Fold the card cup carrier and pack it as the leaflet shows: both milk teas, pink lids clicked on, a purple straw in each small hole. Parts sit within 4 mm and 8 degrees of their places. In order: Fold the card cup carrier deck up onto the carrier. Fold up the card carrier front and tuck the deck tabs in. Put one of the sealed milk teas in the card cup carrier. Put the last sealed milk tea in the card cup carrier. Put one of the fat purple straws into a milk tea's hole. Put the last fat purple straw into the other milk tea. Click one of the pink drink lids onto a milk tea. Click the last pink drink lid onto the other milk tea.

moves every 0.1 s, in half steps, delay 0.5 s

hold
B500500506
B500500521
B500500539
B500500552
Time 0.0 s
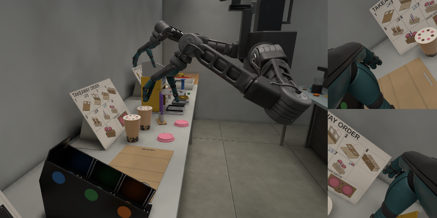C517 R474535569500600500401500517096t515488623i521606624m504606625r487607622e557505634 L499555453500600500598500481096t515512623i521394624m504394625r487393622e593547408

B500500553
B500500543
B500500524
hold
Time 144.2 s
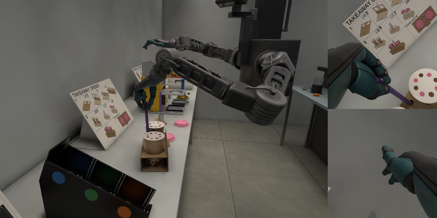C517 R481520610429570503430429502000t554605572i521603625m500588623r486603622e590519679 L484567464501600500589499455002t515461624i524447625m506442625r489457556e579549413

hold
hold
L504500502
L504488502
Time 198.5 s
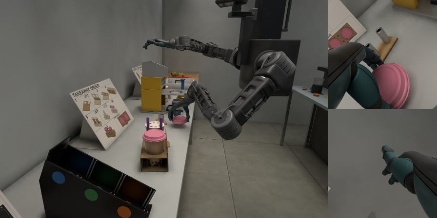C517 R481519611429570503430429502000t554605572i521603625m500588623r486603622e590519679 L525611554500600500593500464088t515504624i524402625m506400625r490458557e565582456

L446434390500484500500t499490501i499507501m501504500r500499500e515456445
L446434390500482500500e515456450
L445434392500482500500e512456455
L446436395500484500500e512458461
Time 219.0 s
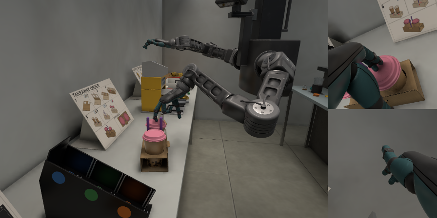C517 R481519610429570503430429502000t554605572i521603625m500588623r486603622e590519679 L506584484497600499596503528096t515512623i524395625m506405629r490460566e580562418

L546454482m500497499e520454467
L541472484e522456468
L527482489e517470477
L513492495
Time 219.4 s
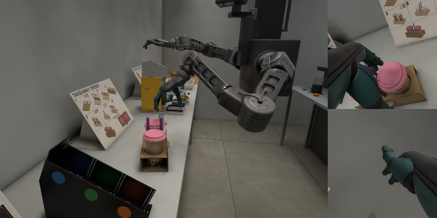C517 R481519610429570503430429502000t554605572i521603625m500588623r486603622e590519679 L507569484499600500596501528096t515512623i523397625m506399627r490460566e576558419

hold
hold
hold
hold
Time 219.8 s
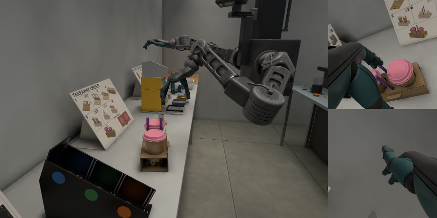C517 R481520610429571503430429502000t554605572i521603625m500588623r486603622e590519679 L515561481500600500596500528096t515512623i523397625m506394625r490460566e578550414

hold
hold
hold
hold
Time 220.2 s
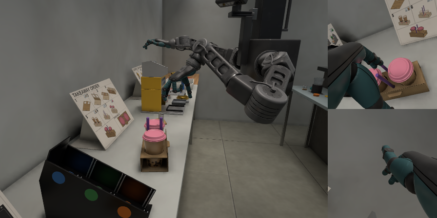C517 R481519610429570503430429502000t554605572i521603625m500588623r486603622e590518679 L516560481500600500596500528096t515512623i523397625m506394625r490460566e579548413

hold
hold
hold
hold
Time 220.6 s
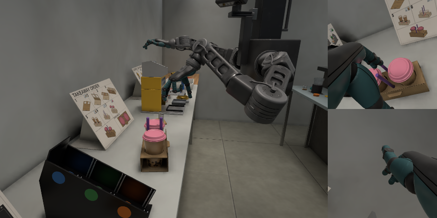C517 R481519610429570503430429502000t554605572i521603625m500588623r486603622e590518679 L516560481500600500596500528096t515512623i523397625m506394625r490460566e579548413

hold
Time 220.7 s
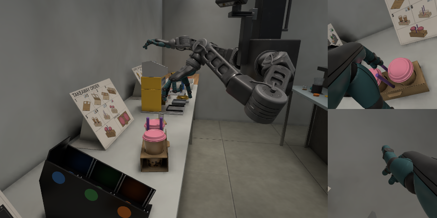C517 R481519610429570503430429502000t554605572i521603625m500588623r486603622e590518679 L516560481500600500596500528096t515512623i523397625m506394625r490460566e579548413

hold
hold
hold
hold
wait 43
done
